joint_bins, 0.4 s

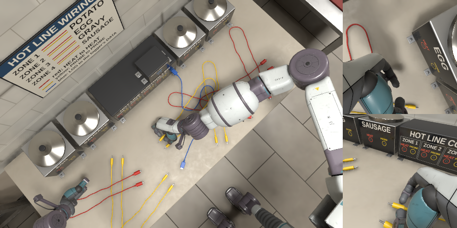R joints 99 43 -112 109 -143 39 -80, 658 -32 1, -13 40 -91, 99 6 -12, 4, tips 24 40 133, 27 76 135, 9 54 93. L joints 89 60 -84 84 -76 60 -76, 763 322 84, 8 -89 -45, -12 -46 88, 14, tips 24 -34 133, 26 -83 135, 8 -54 93. Torso joints 500. Base. Camera 539 7 1260, 13 -12 -98, -73 -68 -2

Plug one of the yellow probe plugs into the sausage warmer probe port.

127 128 128 127 128 128 128 3 128 131 128 128 126 127 128 128 128 128 128 128 128 128 128 128 29 128 128 128 128 128 128 128 128 128 128 128 128 128
